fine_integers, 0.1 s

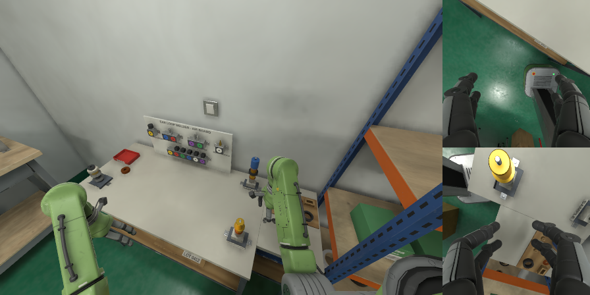R 439 -241 183, 0 1 -100, 100 -6 0, 54, tips 18 -35 146, 18 35 146, -18 35 147, -18 -35 147. L 394 354 197, 0 0 -100, 0 -100 0, 126, tips 18 74 147, 18 -74 147, -18 -74 147, -18 74 147. Base. Camera 118 -10 801, 78 -9 -62, -12 -99 0
43876,-24077,18312,-22807,-21511,-90,5361,1807,-3474,14638,1842,3487,14646,-1842,3500,14677,-1842,-3476,14658,39396,35377,19694,31407,-13,-41,12610,1842,7400,14657,1842,-7408,14653,-1842,-7409,14653,-1842,7408,14653,0,0,0

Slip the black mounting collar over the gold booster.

44580,-29099,16611,-22692,-21699,20,5384,1807,-3467,14636,1842,3479,14644,-1842,3475,14676,-1842,-3481,14650,39400,35413,19741,31417,-3,-8,12610,1842,7400,14657,1842,-7408,14653,-1842,-7409,14653,-1842,7408,14653,15,4,2
